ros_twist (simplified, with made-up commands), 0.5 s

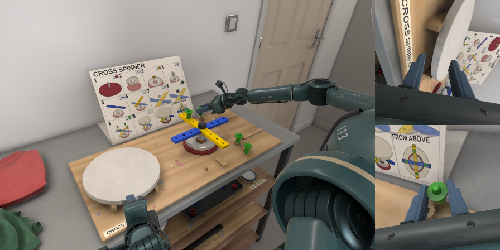R 747 -109 50, 74 44 -51, 51 -86 -1, 30. L 402 401 68, 88 -21 -44, 42 -10 90, 38. Base. Camera 2 531 588, 67 -51 -54, -59 -81 3

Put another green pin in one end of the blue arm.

right_twist: {linear: {x: -0.002, y: 0.001, z: 0.038}, angular: {x: 0.00, y: 0.00, z: 0.00}}
right_gripper: {position: 0.000}
left_twist: {linear: {x: 0.000, y: 0.000, z: 0.000}, angular: {x: 0.00, y: 0.00, z: 0.00}}
left_gripper: {position: 0.038}
cmd_vel: {linear: {x: 0.000, y: 0.000}, angular: {z: 0.000}}
